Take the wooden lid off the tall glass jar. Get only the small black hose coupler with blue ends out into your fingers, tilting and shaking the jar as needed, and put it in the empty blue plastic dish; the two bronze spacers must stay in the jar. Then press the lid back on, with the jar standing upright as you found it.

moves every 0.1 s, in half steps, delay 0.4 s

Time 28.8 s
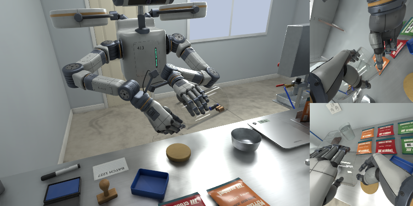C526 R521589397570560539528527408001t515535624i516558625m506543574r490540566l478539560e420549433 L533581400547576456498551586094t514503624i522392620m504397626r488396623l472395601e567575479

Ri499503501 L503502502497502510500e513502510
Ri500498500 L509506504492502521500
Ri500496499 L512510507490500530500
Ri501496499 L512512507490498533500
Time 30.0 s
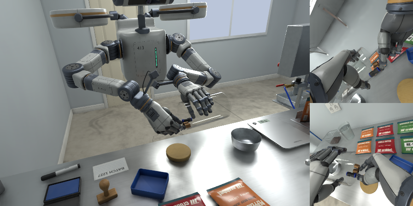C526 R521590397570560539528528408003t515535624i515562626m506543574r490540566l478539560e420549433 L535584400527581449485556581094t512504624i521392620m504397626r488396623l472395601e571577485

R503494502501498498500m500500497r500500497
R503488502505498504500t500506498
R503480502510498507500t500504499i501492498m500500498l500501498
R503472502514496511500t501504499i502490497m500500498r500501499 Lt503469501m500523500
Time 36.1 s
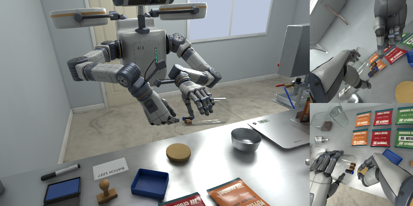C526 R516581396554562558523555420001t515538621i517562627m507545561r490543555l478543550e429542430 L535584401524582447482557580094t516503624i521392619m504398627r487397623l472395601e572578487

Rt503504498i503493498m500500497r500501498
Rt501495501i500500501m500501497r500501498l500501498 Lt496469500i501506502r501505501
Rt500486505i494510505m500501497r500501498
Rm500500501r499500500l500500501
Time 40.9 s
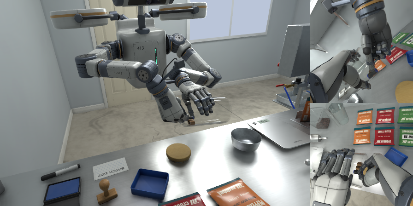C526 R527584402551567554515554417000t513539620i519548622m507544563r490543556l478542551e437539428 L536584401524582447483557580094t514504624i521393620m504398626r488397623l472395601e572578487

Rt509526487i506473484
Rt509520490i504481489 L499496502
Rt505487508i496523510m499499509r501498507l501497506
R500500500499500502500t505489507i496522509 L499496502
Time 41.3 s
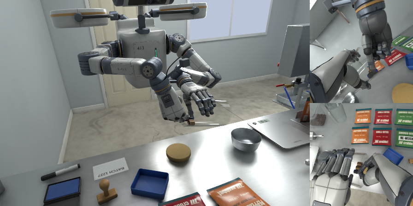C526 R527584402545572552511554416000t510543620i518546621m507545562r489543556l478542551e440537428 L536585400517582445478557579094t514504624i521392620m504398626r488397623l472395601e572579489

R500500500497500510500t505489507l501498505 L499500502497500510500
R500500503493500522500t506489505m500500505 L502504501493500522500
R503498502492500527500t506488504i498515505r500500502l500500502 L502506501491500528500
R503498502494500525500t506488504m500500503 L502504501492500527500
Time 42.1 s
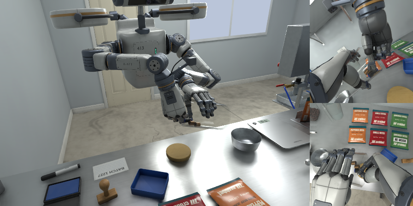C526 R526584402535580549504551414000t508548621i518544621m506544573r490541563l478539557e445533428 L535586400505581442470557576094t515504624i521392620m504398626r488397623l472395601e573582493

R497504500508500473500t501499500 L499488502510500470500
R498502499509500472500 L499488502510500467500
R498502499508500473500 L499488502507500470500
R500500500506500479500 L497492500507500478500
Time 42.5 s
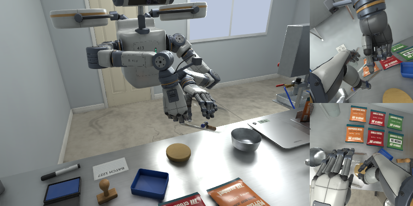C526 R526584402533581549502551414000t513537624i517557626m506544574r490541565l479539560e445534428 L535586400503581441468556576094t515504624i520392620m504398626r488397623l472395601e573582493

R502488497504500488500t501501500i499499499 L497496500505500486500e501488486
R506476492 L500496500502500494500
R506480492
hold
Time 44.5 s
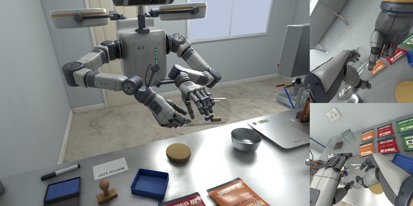C526 R526583399578553535522529407013t516527624i516566625m506544575r490540566l479539560e421548433 L535584401524581447482557580094t515504624i521392620m504398627r487397623l472395601e572578487

R497500498498498503500t500503500i500497500 L499496502504500495500
R492500497494496505500 L497492500504500491500
R488502496490494507500i500497500 L496492499506502489500
R486506495486494509500t499503500i500496500 L497494500506502489500
R488508496490496507500 L499494502
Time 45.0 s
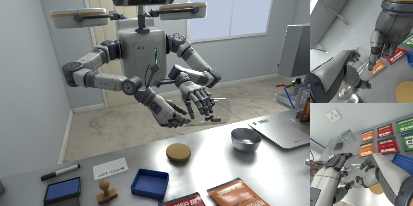C526 R526583399578552534522529407013t516527624i516566625m506544575r490540566l479539560e420548433 L535584400524581447482557580094t515504624i521392620m504398627r487397623l472395601e572578487

R493510500495498504500t499503500i500496500 L499496502
R497512500i500497500
R499510502t500503500
Rt501499500i499500500
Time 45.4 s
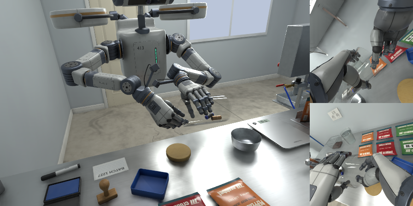C526 R523584398574559533524523406008t516530624i516563625m506544574r490540566l479539560e420547433 L535583400529582450487555582094t515504624i521392620m504398627r488397623l472395601e571577485

Rt501508498i501491497m500500499r500500499l500500499
Rt502520493i503480492m500500497r500500497l500500497
Rt504531486i506471484
R500500500t503525488i505477487m500500497r500500497l501500497
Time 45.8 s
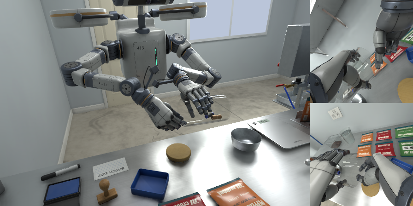C526 R522586397573561532525521405003t515533624i516558625m506544574r490540566l479539560e419547433 L535583401529582450487555582094t515504624i521392620m504398627r488397623l472395601e571577485

R500502500t500494502i499507503m500500502r500500503l500500502 Lt497468501i501506502
R500502500t500495501i499506502m500500501r500500501l500500501
Rt500493502i499510503m500500502r500500502l500500502
Ri499507502m500500501r500500501l500500501
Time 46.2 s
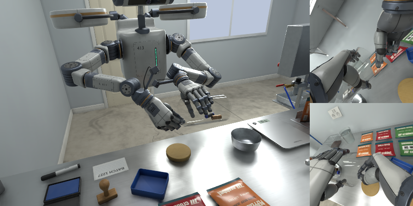C526 R522587398573561532524521405000t515541622i517550622m506544572r490540563l479539558e419548433 L535583401529582450487555582094t515504624i521392620m504398627r488397623l472395601e571577485

Rt499496502i498507502
Rt500502500i499500500
Rt501511497i501492497m500500497r500501498l500501498 L497494500501500498500
Rt501514495i502489496r500500497l501500497 L496492499502500491500
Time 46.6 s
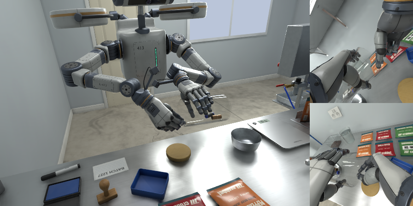C526 R522587397573561532524521405000t515537623i517554624m506544573r490540564l479539558e419548433 L535583401529582450487555582094t515504624i521392620m504398627r488397623l472395601e571577485

Rt500509497i501493497m500500497 L494490501505500484500
Rt499494502i499507502m500500502r500500502l500500502 L493488500508500476500
Rt499494502i499506502r500500502l500500502 L488486499510500470500
L491488498506500479500
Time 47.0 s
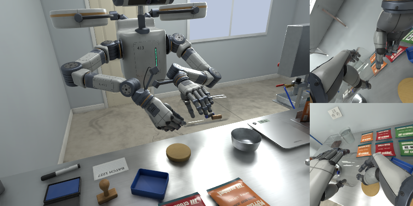C526 R522587398573561532524521405000t515537624i516555624m506544573r490540565l479539559e419548433 L535583400530582450487555583094t515504624i522392620m504398627r488397623l472395601e571577484

Rt499497501i499504502m500500501r499500501l500500501 L496492499502500491500
Rt499498501i499505502
R500500500t499498501 L499498502
Ri499505501r500500501 L494494501503500490500
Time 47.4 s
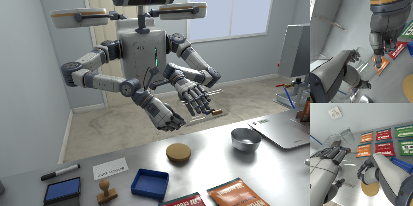C526 R522587398573561532524521405000t516538624i516555624m506544573r491540565l479539559e419548433 L534581400543578454496552585094t515504624i522392620m505398627r488397623l472395601e568575480

Ri499505501 L490488500507500478500
Ri499505501 L488486499508500476500
Rt500501500 L491490498506500482500
Ri499506501 L497494500502500494500
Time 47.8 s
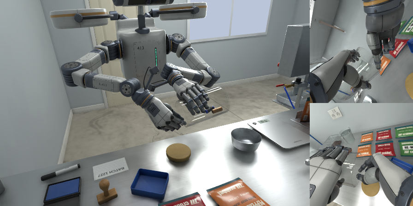C526 R522587398573561532525521405000t515535625i516556625m506544574r490540566l478539560e419548433 L534580400546576455498552585094t515504624i522392620m504398627r488397623l472395601e567574479

Rt500501499 L503498502498500506500
L506502505494502518500
L509504504492500527500
L511506506490500533500
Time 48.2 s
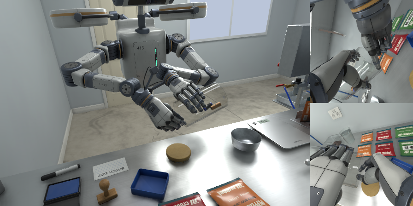C526 R522587397573561532525521405001t515534625i516557625m506544574r490540566l478539560e419548433 L532579400557570458505548588094t515504624i522392620m505398627r488397623l472395601e564572475

Ri499505501 L509508504490500533500
L508506503491500528500e520510527
Ri499505501 L505504504493500522500e516506522
L503500502495500514500
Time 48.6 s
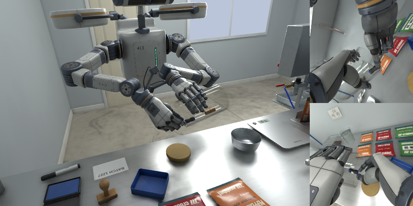C526 R522587397573561532524521405001t515535624i516558625m506544574r490540566l478539560e419548433 L534580400549575456499551586094t515504624i522392620m504398627r488397623l472395601e566574478

hold
hold
R499500502499500492500t500497500i498507500
R497498500496500482500t500493500i498512500
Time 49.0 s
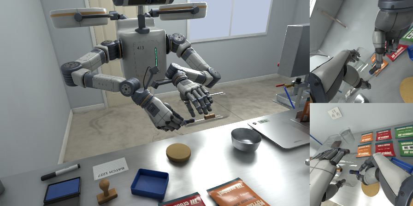C526 R522587397573561532524521405001t515535624i516559625m506544574r490540566l478539560e419547433 L535582400532581451488555583094t514504624i522392620m504398627r488397623l472395601e570577484

R496496499496498475500i498513500
R498494499496498475500i498512500
R506496499498500483500 Lt499468500i499505501m500522499r501505501
R513500502i499505501
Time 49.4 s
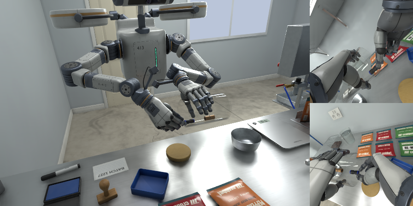C526 R522586397574559532525520405002t515535624i516560625m506544574r490540566l478539560e419548434 L535583400530581450486555582094t514504624i522392620m504398627r488397623l472395601e570578485

R518502506
R516502505i499502501
R510502503501500498500i499501501 L498496503500502500500
hold
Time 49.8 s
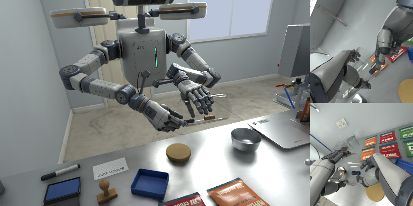C526 R523585397582547531529513405013t515529624i515569625m506544574r490540566l478539560e416552436 L535582400530581450486556582094t514504624i522392620m504398627r488397623l472395601e570577485

Ri500500501m500500501
hold
R500502500t500504500i500494500
R499508502i500493499
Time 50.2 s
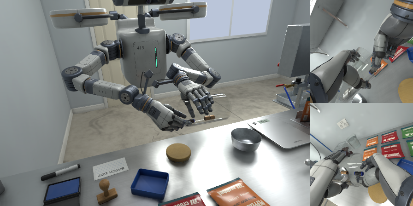C526 R526585398583547531529513405013t515528624i514569625m506544574r490540566l478539560e418553435 L535583400530581450486555582093t515503624i521392619m503398627r488397623l472395601e570578485

R498512503i501492499
R499508502t500503501i501494500
R499506502t500503500
Rt500501500i500499500 L500496500
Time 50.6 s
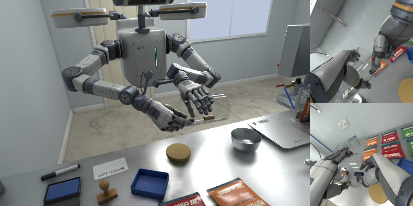C526 R526586398583546531529513405009t515530624i515564626m506544574r490540566l478539560e418553435 L535583401529581450487555582094t515504624i521392619m504398627r488397623l472395601e570578485

Rt500505498i500496498m500500497r500500498l500500498
Rt500504498r500500497
Rt500507498i501493498m500500497l501500497
Rm500500497r500500497
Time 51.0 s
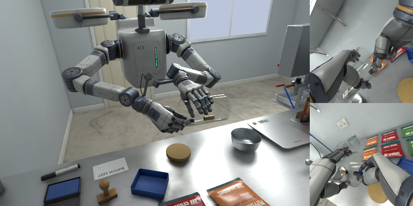C526 R526587398583546531529513405004t515532625i516558626m506544575r490540566l478539560e418554435 L535583401529582450487555582094t515504624i521392619m504398627r488397623l472395601e570578485

Rm500500497r500500497l501501498
Rm500500497l500500498
hold
Rm500500497r500501498l500501498
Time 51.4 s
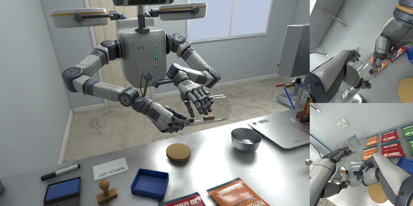C526 R526587398583546531529513405003t515533624i516558625m506544571r490540563l479539557e418554435 L535583401529581450487555582094t515504624i521392619m504398627r488397623l472395601e570578485

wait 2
R500498500 Lt497468501
R500494500
R500490500
R497486500t499505499i500495499r500501500
R496486499t500505499m500500501
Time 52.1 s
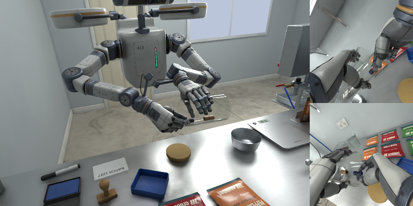C526 R526587398583546531528513405003t516533624i516558626m506544566r490541560l478541554e418554435 L535583401529581450487555582094t515504624i521392619m504398627r488397623l472395601e570578485

R496490499t501505499l500499501
Rr500500501
R498496499
hold
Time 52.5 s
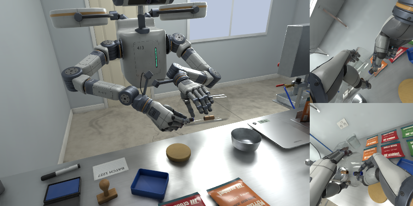C526 R525585398583546531529513405003t514533624i516558626m506544566r490541559l478541554e418553435 L535582400529581450487556582094t515504624i521392619m504398627r488397623l472395601e570577485

Lt496468500i501506502
hold
R491498498
R479496494
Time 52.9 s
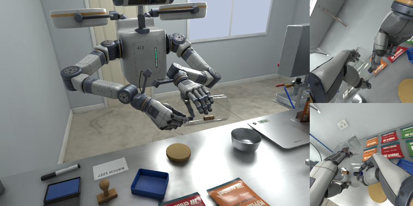C526 R525584398583546532529513405003t514533624i516558626m506544567r490541560l478540555e417553435 L535582401529581450487556582094t515504624i521392619m504398627r488397623l472395601e570578485

R463494490 L503498502499500502500
R450490487 L509502504497500508500
R444490485499502502500 L521508506494500518500
R444494481498502503500 L528512509492500527500
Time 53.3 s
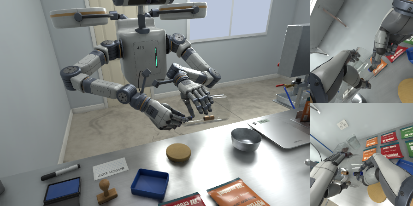C526 R523584397583546532529513405003t514533624i516558626m506544567r490541560l478540555e416552436 L535583401529581450487555582094t515504624i521392619m504398627r488397623l472395601e570578485

R450504473496504509500e476490512 L533510510492498531500
R456514462492508514500e488482503 L528510509489498534500
R460524453486512519500e497486498 L522508507486496535500e519506544
R465532446483514522500 L516506505488496533500e512506537
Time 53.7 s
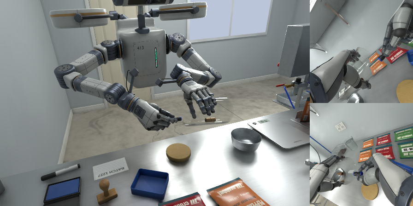C526 R512582394583547530527513405003t514533624i516558626m506544567r490541560l478540555e410551439 L538584401521582447481556580094t515504624i521392619m504398627r488397623l472395601e573579489

R468536446484516525500 L513504502488496533500e505510534
R466536445482516527500 L512504501488494533500e500514533
R468534443481516526500 L512504504486494532500e498514533
R470536447482516524500 L512506504486496532500e498514533
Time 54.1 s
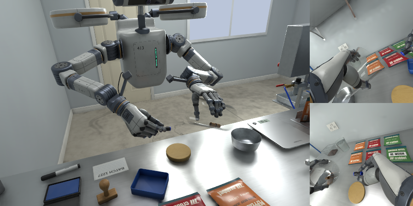C526 R503586385578559520520508402003t514533624i516558626m506544567r490541560l478540555e406549440 L543587403500580441464555575094t514504624i521392619m504398627r488397623l472395601e578580499

R476542459484516525500 L513508502486496535500e494514531
R484544471482516527500 L512506501486496535500e490516530
R492548487481516526500 L510506503488494533500e487518528
R498546496483516522500 L510506503488494533500e482520527
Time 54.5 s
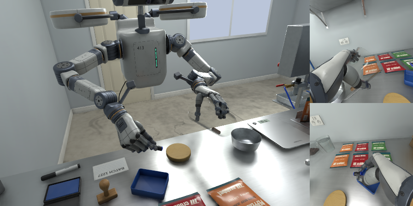C526 R495595372567574503507497400003t514533624i516558626m506544567r490541560l478540555e409548438 L545588403481572433448551569094t514504624i521392619m504398627r488397623l472395601e578583507

R502536501487512518500 L510506503486496535500t500469501r500505501e478522526
R502524501490508513500 L510506503487496530500e478522523
L506504502492496517500e485512514
R502502501 L502500501
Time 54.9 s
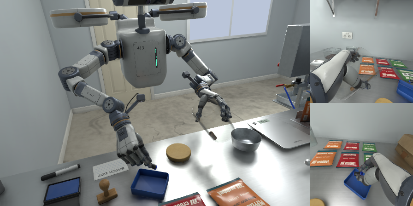C526 R492607366549586484495484401003t514533624i516558626m506544567r490541560l478540555e415556437 L547590403464555425431539561094t513504624i521392619m504398627r488397623l472395601e575588515

L499498502500500500500
hold
R499502502 L502498501499500502500
R499508502t502504499i501495498m500500501 L504502501495498514500t502469501r500505501
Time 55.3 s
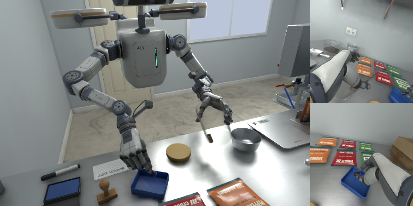C526 R492610366544587478493480402003t514533624i516558626m506544567r490541560l478540555e417558437 L548590403459545421425532557094t513504624i521392619m503398626r487397623l472395601e572591518

R499518502 L509506502490496527500
R500528500 L509508502488496533500
R500534500 L509508502488496533500
R499534502 L506504502489496524500
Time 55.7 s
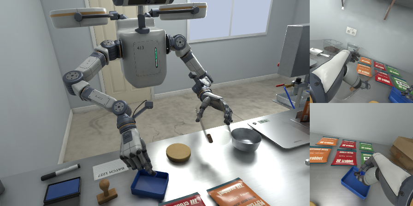C526 R492610366543587479493480402003t514533624i516558626m506544567r490541560l478540555e417558437 L548590403458543420424531557094t513504624i521392619m503398626r487397623l472395601e572591518

R500528500 L505504504494498515500
R500522500 L503500502497498508500
R500514500
L500498500500500500500
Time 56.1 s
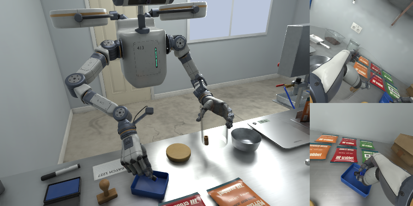C526 R492617366543588479493480402003t516533624i516557625m506544568r490541560l478540555e418561438 L550592403452525416417516553094t513504624i521392619m503398626r487397623l472395601e564596522

hold
Lt502468501i499505502
hold
Rt500504499i500497499
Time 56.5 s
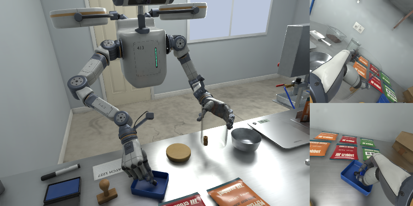C526 R492621366544587479493480402003t516533624i516557625m506544568r490541560l478540555e420564439 L551592404452521415415513551094t513504624i521392619m503398626r487397623l472395601e561598523

Rt500501500i500499500
Rt500499500i500501500
Rt500497500i500503500
Rt500495500i499505500
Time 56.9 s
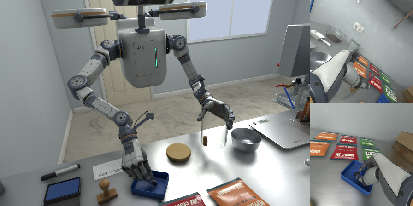C526 R492621366544587479493480402003t516533624i516557625m506544568r490541560l478540555e420564439 L551592403451521415415513552094t514504624i520392619m503398626r487397623l472395601e561597523

Rt500493500i499509500m500500502r500500502l500500502
Rt500496500r500499503l501499503
Rm500500502r500498503l501499504
Rm500500502r500499503
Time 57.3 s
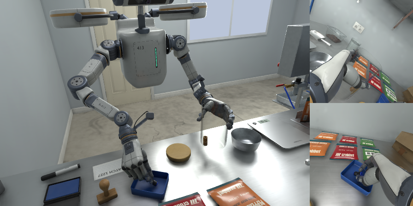C526 R492621366544587479493480402006t515531625i516559625m506544568r490541560l478540555e420564439 L551592403451521415415513552094t514504624i520392619m503398626r486397623l472395601e561597523

Rm500500502
Rm500500502r500500502l500500501
R500494500m500500502
R500486500r500500501
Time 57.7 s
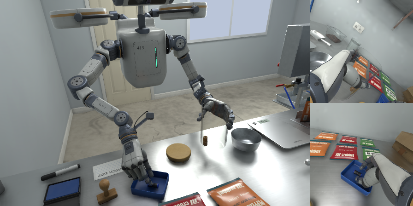C526 R492621366544587479493480402015t515526625i515567626m507544570r490540564l479539558e420564439 L551592403451521415415513552094t514504624i520392619m503398626r486397623l472395601e561597523

R500470500m500500502
R499456502
R497440500e483466492
R500430500e484460491
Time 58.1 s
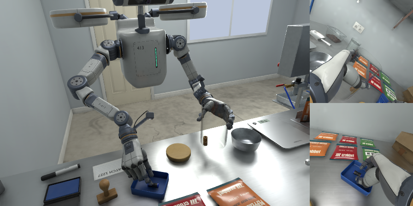C526 R492620366543587479493480402015t515526625i515568626m507544573r490540566l479539559e420564439 L551592403451521415415513552094t514504624i520392619m503398626r486397623l472395601e561597523

R500438500e486468495
R502456501e492478497
R500476500
hold
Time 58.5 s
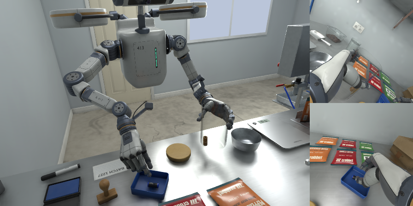C526 R491609366544587478493479402015t515526625i515568626m507544574r490540566l479539559e417559438 L551592403451521415415513552094t514504624i520392619m503398626r486397623l472395601e561598523

hold
hold
Rt500493501i500510500m499501504r500500501
Rt498473501i500527499m498511524r499502515l500499505
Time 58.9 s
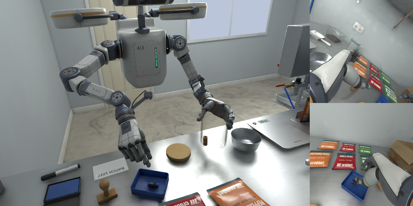C526 R492601366543588479493480402015t515526625i515568626m507544574r490540566l479539559e415554437 L551592403451521415415513552094t514504624i520392619m503398626r486397623l472395601e561598523

R500500500t499454494i502549489m496545540r497523541l499507529
Rt500451486i504550483m497577531r495565546l494540545
Rt499463482i504532485m499576510r496588523l489578526
Rt498479485i505518489r500570499l491577500
Rt501491492i503507495
Rt502496496r502510494l501514488
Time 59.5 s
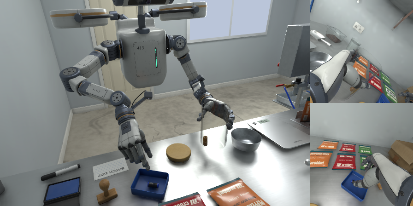C526 R492601366544587479493480402056t514503626i515593625m505554598r489541583l479537568e415554437 L551592403451521415415513552094t514504624i520392619m503398626r486397623l472395601e561598523

R500500503t502502503i500494505m500494505r501495505l503496504
R508500513502496501500t501512509i500488510m500488510r500490509l503495505 L513506500499500502500
R517502528505492504500t500512509i500488510m500488510r500489509l501496504 L526516499496500505500
R533502550507488508500t500508506i500499501m500499500r500495503l500501499 L529530502495500504500
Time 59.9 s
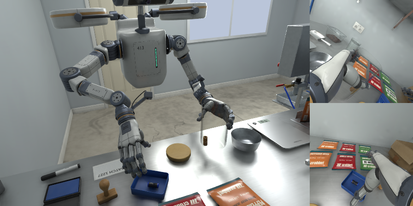C526 R492601366544587479493480402096t513465608i521629608m504629609r487627607l469618591e415554437 L551592403451521415415513552094t514504624i520392619m503398626r486397623l472395601e561598523

R548504569511482508500t500511505i500495501m500498499r500497502l500499500 L523540502495498504500t500469501i500507502m503522500r501504501
R554506581514478511500t500497498i500498501m500498501 L513540502
R556506585516478512500t500497498e525488486 L504530501
R558508583516478512500t500497499e531492486 L500522500
